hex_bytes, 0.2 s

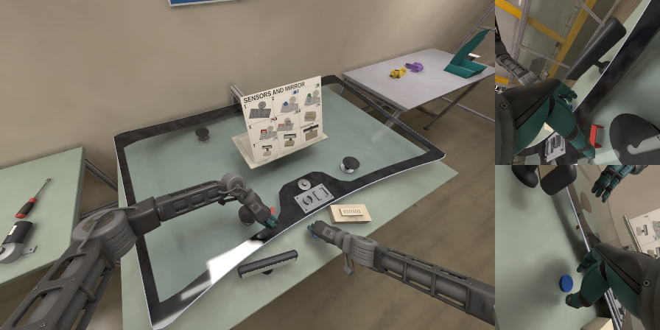R 315 770 206, 21 93 31, -83 0 55, 34, tips 15 13 125, 15 80 125, 6 44 75, -10 40 66. L 68 680 249, 35 90 25, -59 0 81, 96, tips 15 12 123, 21 -106 124, 4 -106 125, -13 -107 122. Base. Camera 1655, 0 80 60, 100 0 0

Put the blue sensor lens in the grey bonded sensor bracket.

81180A7FF800800800A56800800800800800800800800800800800800800800800800800800000800800800800800800800800800800800800800800800
